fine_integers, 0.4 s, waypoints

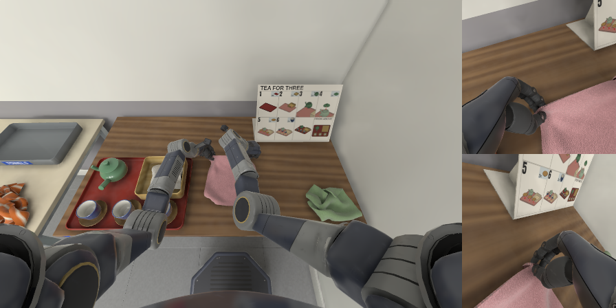R 600 -89 54, 1 0 -100, 50 -87 1, 0, tips 16 45 122, 24 56 125, 5 54 124, -10 43 56, -22 42 51. L 599 93 39, -13 -44 -89, -99 0 14, 0, tips 15 -43 123, 23 -57 125, 7 -55 124, -10 -43 56, -22 -41 51. Base. Head 0 54. Camera 107 1 766, 58 0 -82, 0 -100 0
59991,-8891,5378,30281,8140,103,0,1587,4479,12193,2375,5642,12499,481,5444,12404,-974,4316,5583,-2195,4184,5111,59867,9336,3854,19441,-18803,3071,0,1537,-4322,12250,2348,-5710,12456,747,-5550,12408,-1004,-4264,5568,-2172,-4145,5121,0,0,0,-15,9506

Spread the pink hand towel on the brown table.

61677,-9013,5717,29915,8471,1358,0,1830,6510,11194,2107,4426,11994,492,4426,11814,-983,4339,5565,-2151,4158,5128,61658,9193,3781,19582,-19197,3625,0,1834,-6478,11236,2112,-4528,11973,578,-4462,11861,-978,-4256,5591,-2133,-4142,5130,-8,-3,-1,-15,9510
